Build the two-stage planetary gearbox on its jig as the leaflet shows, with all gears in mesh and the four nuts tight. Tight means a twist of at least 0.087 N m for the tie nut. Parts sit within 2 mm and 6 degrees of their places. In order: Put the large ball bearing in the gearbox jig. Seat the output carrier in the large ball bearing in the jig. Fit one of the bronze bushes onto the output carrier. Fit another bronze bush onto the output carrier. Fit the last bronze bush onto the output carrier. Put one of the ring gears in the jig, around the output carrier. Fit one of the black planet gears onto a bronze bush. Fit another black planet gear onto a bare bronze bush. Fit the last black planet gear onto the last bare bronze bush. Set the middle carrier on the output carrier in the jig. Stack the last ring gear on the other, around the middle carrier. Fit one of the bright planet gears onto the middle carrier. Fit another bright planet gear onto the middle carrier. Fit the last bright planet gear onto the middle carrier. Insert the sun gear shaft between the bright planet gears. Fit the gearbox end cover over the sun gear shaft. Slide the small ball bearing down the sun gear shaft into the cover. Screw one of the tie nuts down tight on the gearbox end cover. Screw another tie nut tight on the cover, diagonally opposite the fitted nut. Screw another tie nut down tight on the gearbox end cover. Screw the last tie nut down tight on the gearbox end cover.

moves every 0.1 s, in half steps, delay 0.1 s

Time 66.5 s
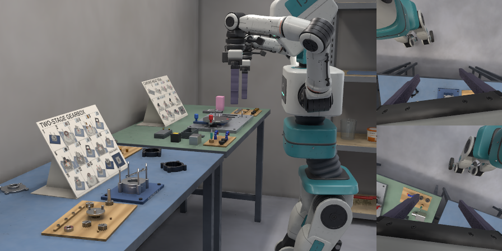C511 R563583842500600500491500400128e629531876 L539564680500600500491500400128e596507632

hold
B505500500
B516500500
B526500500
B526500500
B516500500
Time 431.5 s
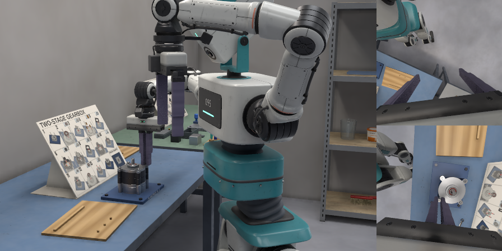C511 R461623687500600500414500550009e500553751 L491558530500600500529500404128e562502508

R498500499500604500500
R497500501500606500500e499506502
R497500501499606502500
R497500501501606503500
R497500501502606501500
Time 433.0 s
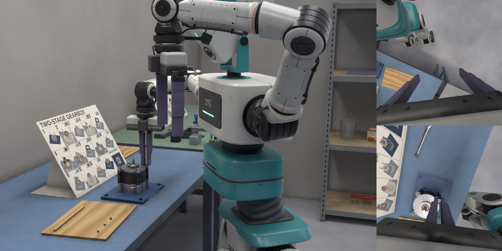C511 R461623687500600500597500477009e500553751 L491558530500600500529500404128e562502508

hold
R500500500500492500500
R501502498500454500500
R501502498500414500500e497510501
R500500500500396500500
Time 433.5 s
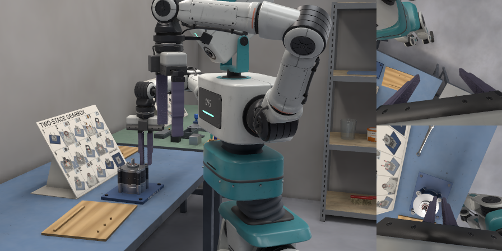C511 R461623687500600500600500506016e501554751 L491558530500600500529500404128e562502508

R499500502500394500500
R502500501500394500500
R500500500502394501500
R500500500502396501500
R500500500500396500500
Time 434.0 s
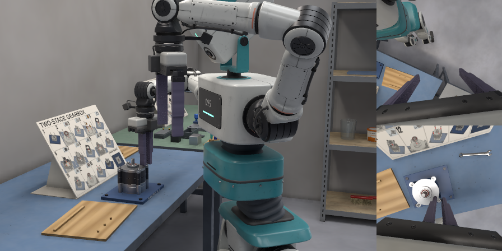C511 R461623687500600500557500582016e500554751 L491558530500600500529500404128e562502508

R500500500500394500500
R500500500500394500500
R501500498500394500500
R500500500500394500500
R500500500500394500500
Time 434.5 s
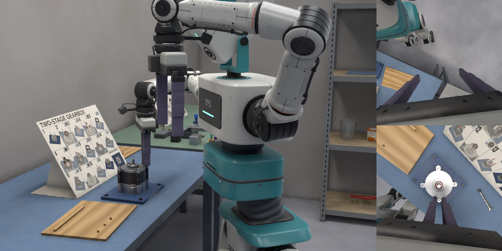C511 R461623687500600500452500588016e500554751 L491558530500600500529500404128e562502508

R500500500500396500500
R500500500500396500500
R500500500500394500500
R500500500500394500500
R500500500500394500500
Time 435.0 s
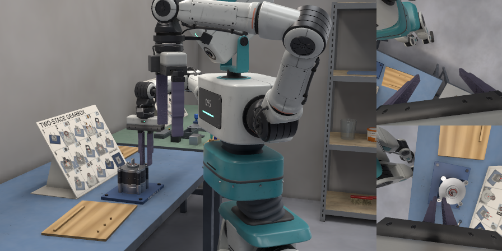C511 R461623687500600500401500516016e501553751 L491558530500600500529500404128e562502508

R500500500500394500500
R500500500500394500500e497508501
R500500500501394498500
R500500500500394500500
R500502500500396500500
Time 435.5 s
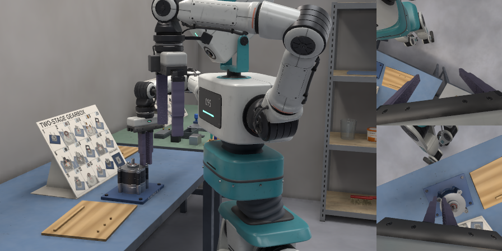C511 R461623687500600500434500425016e500554751 L491558530500600500529500404128e562502508

R500500500502396501500
R500500500502394501500
R500500500500400500500
R499500502500438500500
hold
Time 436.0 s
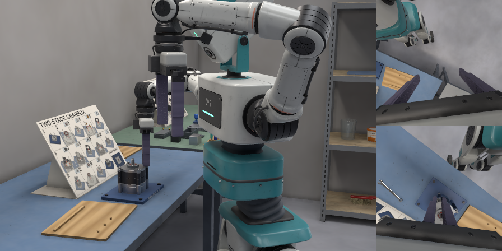C511 R461623687500600500524500403016e501554751 L491558530500600500529500404128e562502508

R500500500
R500500500500500500484
hold
hold
hold
hold
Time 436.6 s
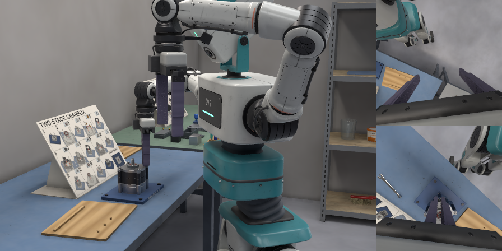C511 R461623687500600500525500403009e501554751 L491558530500600500529500404128e562502508

hold
hold
hold
R500500500500546500500
R500500500500590500500
R500500500500604500500
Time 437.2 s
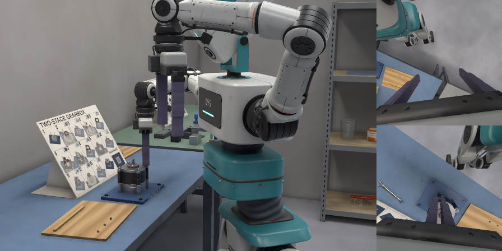C511 R461623687500600500501500400009e501554751 L491558530500600500529500404128e562502508

R500500500500606500500
R500500500500606500500
R500500500500606500500
R500500500498606499500
R500500500500608500500
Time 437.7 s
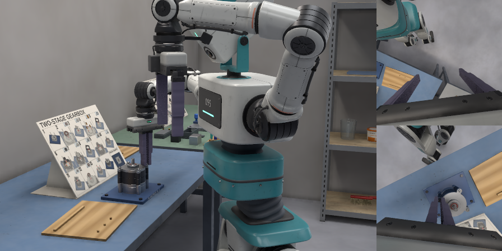C511 R461623687500600500416500445009e500554751 L491558530500600500529500404128e562502508

R500500500500608500500e501506503
R498500499499606502500
R498500499499606502500
R498500499500606500500
R498500499500606500500
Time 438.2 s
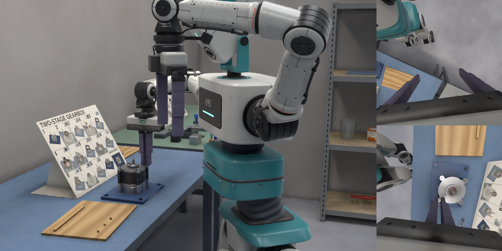C511 R461623687500600500410500543009e500554751 L491558530500600500529500404128e562502508

R498500499499606502500
R498500499499606502500
R497500501500606500500
R497500501500606500500
R497500501502606501500
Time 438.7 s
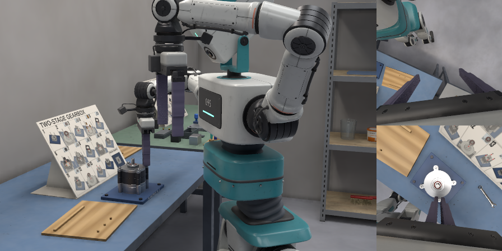C511 R461623687500600500498500600009e501553751 L491558529500600500529500404128e562502508

R497500501502606501500
R497500501502602501500
R497500501500582500500
R497500501500560500500
R499500502502550501500
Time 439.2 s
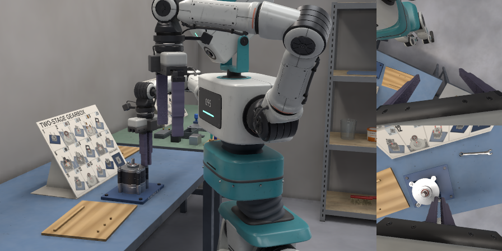C511 R461623687500600500572500569009e500553751 L491558530500600500529500404128e562502508

R499500502502546501500
R499500502500546500500
R500500500500546500500
R500500500500546500500e499508502
R500500500500544500500
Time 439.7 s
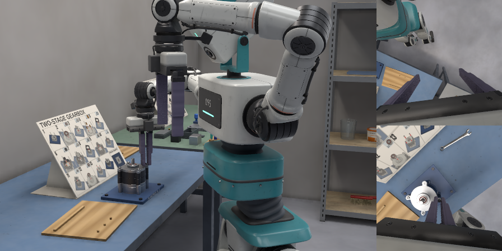C511 R461624687500600500595500533010e500554751 L491558530500600500529500404128e562502508

R498500499500528500500
hold
hold
R498500499500500500510
R498500499500500500507
hold
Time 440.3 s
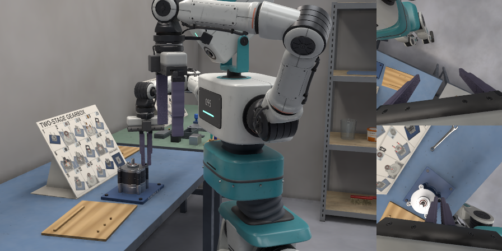C511 R461623687500600500598500520010e500554751 L491558530500600500529500404128e562502508

hold
hold
hold
R502488501
R502474501
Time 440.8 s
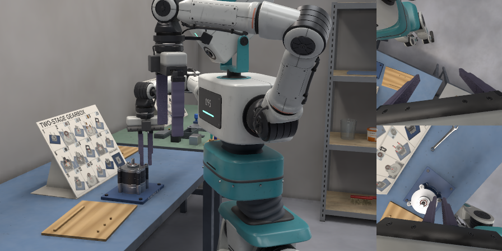C511 R461622687500600500598500520017e500554751 L491558530500600500529500404128e562502508

R501454498
R502436497500500500540
R517424489500500500540
R533422479500500500540
R549430465500500500540
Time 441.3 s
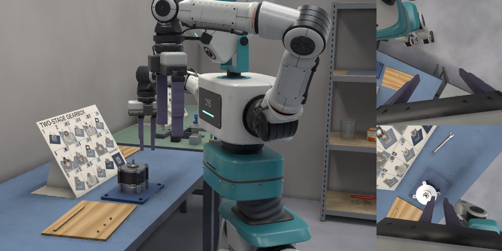C511 R463607685499600500598501520038e499555751 L491558530500600500529500404128e562502508

R552444460499500497540
R534468474499498497522
hold
R503500499
R502500501501500498500
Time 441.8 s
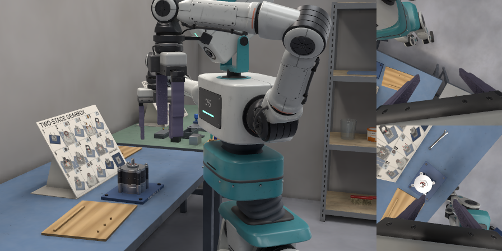C511 R471597679499600500598501521089e489557747 L491558530500600500529500404128e562502508

hold
hold
hold
hold
hold
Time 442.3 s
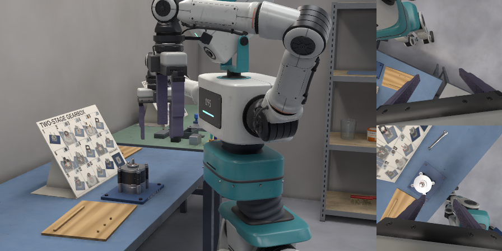C511 R472597679500600500598500521089e488557747 L491558530500600500529500404128e562502508

hold
hold
hold
hold
hold
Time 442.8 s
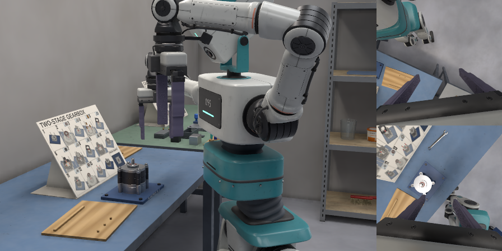C511 R472597679500600500598500521089e488557747 L491558530500600500529500404128e562502508

done
